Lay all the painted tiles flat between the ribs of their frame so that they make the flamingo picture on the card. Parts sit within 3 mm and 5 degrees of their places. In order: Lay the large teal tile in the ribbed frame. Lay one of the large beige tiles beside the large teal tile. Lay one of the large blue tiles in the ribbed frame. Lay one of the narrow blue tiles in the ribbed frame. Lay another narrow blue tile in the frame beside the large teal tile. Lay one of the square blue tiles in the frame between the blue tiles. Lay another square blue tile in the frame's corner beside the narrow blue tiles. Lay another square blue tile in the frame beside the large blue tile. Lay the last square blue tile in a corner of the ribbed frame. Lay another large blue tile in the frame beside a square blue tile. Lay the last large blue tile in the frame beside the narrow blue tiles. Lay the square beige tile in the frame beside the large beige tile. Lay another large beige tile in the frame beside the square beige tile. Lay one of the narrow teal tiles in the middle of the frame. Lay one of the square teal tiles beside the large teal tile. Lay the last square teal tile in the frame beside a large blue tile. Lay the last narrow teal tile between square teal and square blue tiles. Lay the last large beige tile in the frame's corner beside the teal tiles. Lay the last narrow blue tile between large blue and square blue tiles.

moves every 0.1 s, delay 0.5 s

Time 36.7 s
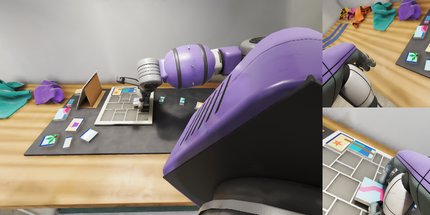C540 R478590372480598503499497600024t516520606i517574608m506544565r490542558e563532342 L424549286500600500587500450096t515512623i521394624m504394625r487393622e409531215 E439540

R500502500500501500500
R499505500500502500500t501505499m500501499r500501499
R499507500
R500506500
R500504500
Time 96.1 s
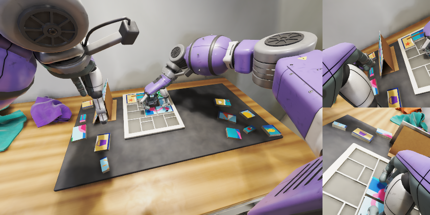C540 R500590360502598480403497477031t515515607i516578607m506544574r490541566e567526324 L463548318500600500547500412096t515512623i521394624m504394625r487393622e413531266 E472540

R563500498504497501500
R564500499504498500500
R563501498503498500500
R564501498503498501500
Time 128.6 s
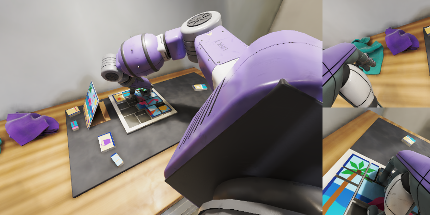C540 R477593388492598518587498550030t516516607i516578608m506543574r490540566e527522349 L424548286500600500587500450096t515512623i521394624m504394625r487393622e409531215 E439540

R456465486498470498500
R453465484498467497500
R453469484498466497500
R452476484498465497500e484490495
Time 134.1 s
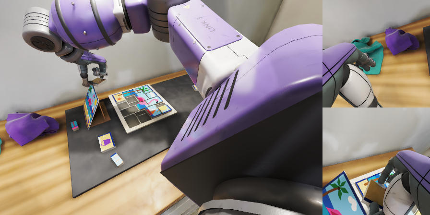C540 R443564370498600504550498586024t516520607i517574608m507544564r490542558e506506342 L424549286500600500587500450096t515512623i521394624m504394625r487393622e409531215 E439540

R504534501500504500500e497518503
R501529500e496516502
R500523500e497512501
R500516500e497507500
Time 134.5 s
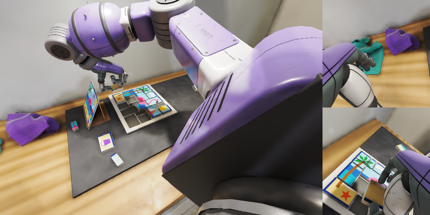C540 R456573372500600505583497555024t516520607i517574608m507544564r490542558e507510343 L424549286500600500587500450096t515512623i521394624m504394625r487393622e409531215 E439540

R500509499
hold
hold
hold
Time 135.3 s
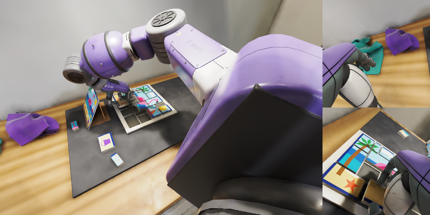C540 R458591372500600506587497550024t516520607i517574608m507544564r490542558e505520345 L424548286500600500587500450096t515512623i521394624m504394625r487393622e409531215 E439540

R500505500
R500503500
hold
R500501500
Rt501504499i500496499r500501499
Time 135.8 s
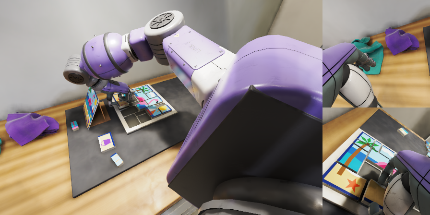C540 R458592373500600506588497548024t516520607i517574608m507544564r490542558e504521345 L424549286500600500587500450096t515512623i521394624m504394625r487393622e409531215 E439540

hold
hold
Rt500502499i500498499
Rt499500500i501500500r500499501
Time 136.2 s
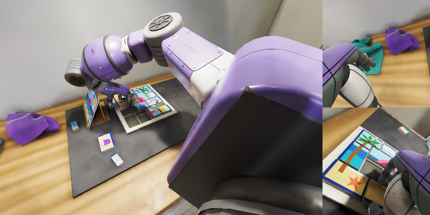C540 R458594373500600506588497548024t516520607i517574608m507544564r490542558e504522345 L424549286500600500587500450096t515512623i521394624m504394625r487393622e409531215 E439540

Rt499499500i500501500
Rt499498500i500502500
Rt499496500i499504500m500500502r500500501
Rt500496501m500499505r500499504
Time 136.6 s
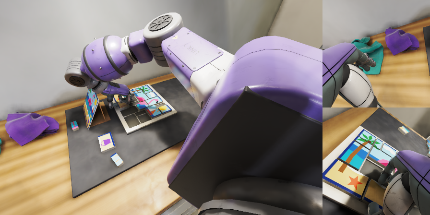C540 R458594373500600506588497548024t517520607i516574608m507544564r490543557e504522345 L424549286500600500587500450096t515512623i521394624m504394625r487393622e409531215 E439540

Rm500500506r500499505
Rt500499500i500501500m500500506r500499505
Rm500500505r500500504
hold
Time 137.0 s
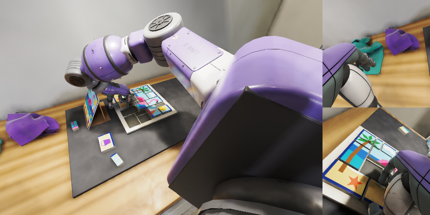C540 R458594373500600506588497548026t516519606i517575608m507544564r490542558e504522345 L424549286500600500587500450096t515512623i521394624m504394625r487393622e409531215 E439540

R500499500
R500497500
R502495501
R505493502500498500500
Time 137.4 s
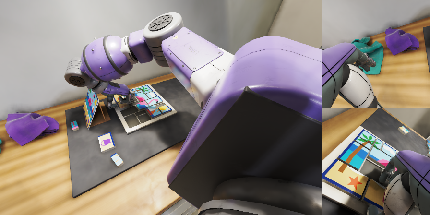C540 R458594373500600506588497548031t516515607i516578608m507544571r490541563e504522345 L424549286500600500587500450096t515512623i521394624m504394625r487393622e409531215 E439540

R513492505501495501500
R524492510501491501500
R536494516502487502500m500500501
R548497520503483502500
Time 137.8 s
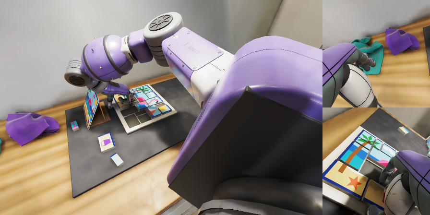C540 R458594373500600506588497548031t516516607i516578608m507544574r490541566e504521345 L424549286500600500587500450096t515512623i521394624m504394625r487393622e409531215 E439540

R557499523503479503500
R559500524503478504500
R558501523503478504500
R558501523503479504500
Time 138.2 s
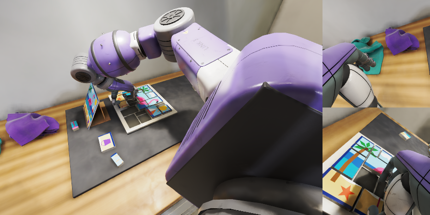C540 R464590375499600507584497554031t516516607i516578608m507544574r490541566e512519347 L424549286500600500587500450096t515512623i521394624m504394625r487393622e409531215 E439540

R561502524503478504500e580554460
R560501525502478504500e564549454
R561501525502478504500e552537452
R562501526502478505500
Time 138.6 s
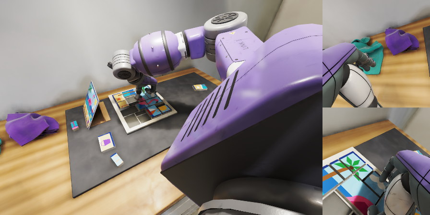C540 R486589385492599510565498576031t516516607i516578608m507544575r490541566e545522348 L424549286500600500587500450096t515512623i521394624m504394625r487393622e408531215 E439540

R561501525502479505500
R561500525501478505500
R554501523501480504500
R543502519502484503500
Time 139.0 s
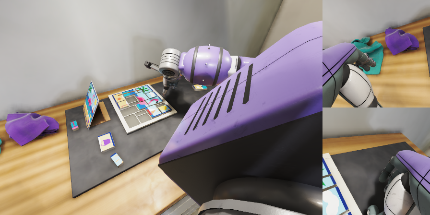C540 R510589395482598509537498593031t516516607i516578608m507544575r490541566e577542332 L424548286500600500587500450096t515512623i521394624m504394625r487393622e408531215 E439540

R532504514501488502500
R519506508500492501500
R508508504500496500500
R503509501
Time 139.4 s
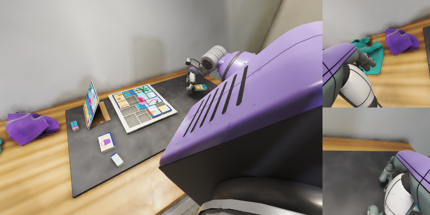C540 R537589405473596503506499600031t516516607i516578608m507544575r490541566e590551316 L424548286500600500587500450096t515512623i521394624m504394625r487393622e408531215 E439540

R500506500
hold
R499501500
hold
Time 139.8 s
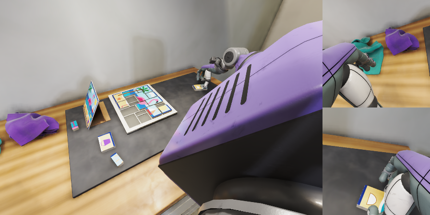C540 R551591411468595498487497599031t516516607i516578608m507544575r490541566e590552316 L424548286500600500587500450096t515512623i521394624m504394625r487393622e408531215 E439540

hold
R500500500
hold
R501501500
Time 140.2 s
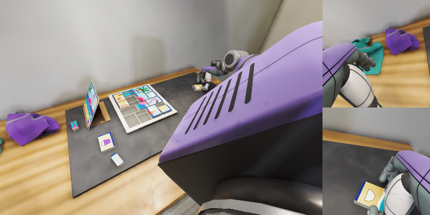C540 R552594411469595498486497599031t516516607i516578608m507544575r490541566e590553316 L424548286500600500587500450096t515512623i521394624m504394625r487393622e409531215 E439540

R501503500
R501504499
R501505499
R500504500
hold
R500501500
hold
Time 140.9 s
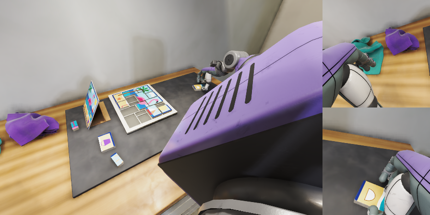C540 R552594411469595498486497599031t516516607i516578608m507544575r490541566e590553316 L424548286500600500587500450096t515512623i521394624m504394625r487393622e409531215 E439540

hold
hold
Rt501505499i501495500
Rt501511499i501489500
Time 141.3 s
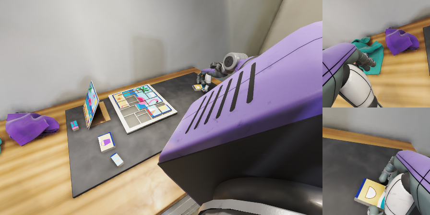C540 R552596411469595498486497599031t516516607i516578608m507544575r490541566e590554316 L424548286500600500587500450096t515512623i521394624m504394625r487393622e409531215 E439540

Rt500502499i500498499m500500499
Rt500503499i500498498m500500497r500500497
hold
Ri500497499m500500497r500500497
R500498500m500500497r500500497
R500495500t500504499i500496499m500500497
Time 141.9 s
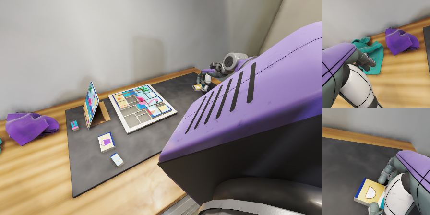C540 R552596411469595498486497599024t516520607i517573608m507544575r490541566e590554316 L424548286500600500587500450096t515512623i521394624m504394625r487393622e409531215 E439540

R499490499m500500497r500500497e502494501
R496485498500499500500m500500497e502494500
R488483494500498500500e503494498
R478486488500497500500m500500497r500501498
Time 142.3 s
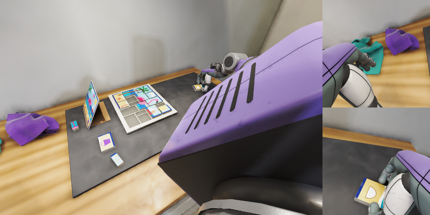C540 R552596411469595498486497599024t516520606i516574607m507544571r490541562e590554316 L424548286500600500587500450096t515512623i521394624m504394625r487393622e409531215 E439540

R466490480500496500500
R454494474500494501500
R449498470500493501500
R446500469500493501500
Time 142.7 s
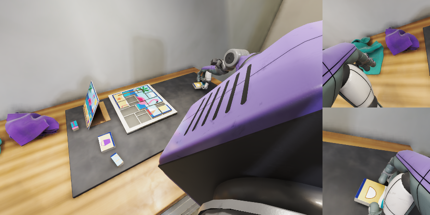C540 R550590410469595498485497599024t516520606i516574607m507544567r490541559e591552316 L424548286500600500587500450096t515512623i521394624m504394625r487393622e409531215 E439540

R444500468499493501500e496497507
R443500468499492501500e493494512
R445500468500492501500e490493515
R445500468500492501500
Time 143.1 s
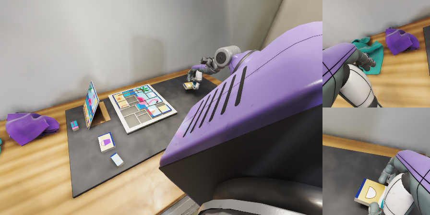C540 R535588401469595496479497598024t516520606i516574607m507544564r490542557e592552315 L424549286500600500587500450096t515512623i521394624m504394625r487393622e409531215 E439540

R445500468499493500500
R444500469499493500500
R445500469500493501500
R449500470500493501500
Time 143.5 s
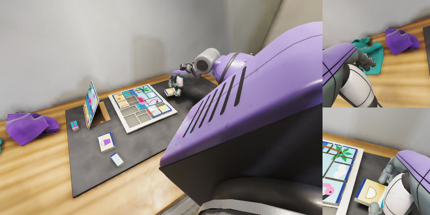C540 R511588388469595492468497595024t516520606i516574607m507544564r490542557e590551317 L424548286500600500587500450096t515512623i521394624m504394625r487393622e409531215 E439540

R456500474499494501500
R465501480499495501500
R476502487500497501500
R488503493500498500500
